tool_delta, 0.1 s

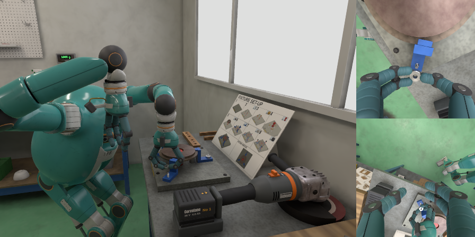R -170 235 602, 0 100 0, -64 0 77, 37, tips 0 -28 145, 12 27 146, -12 27 146. L -46 383 728, -1 100 0, 95 0 -30, 13, tips 0 16 129, 12 -14 131, -12 -13 131. Base. Camera 455, 0 26 97, 100 1 0

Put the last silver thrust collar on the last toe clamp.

R500500500500500500499t500501500i500500500m500499500 L501500503502500500487t500494497i500508496m500506497 B500500500
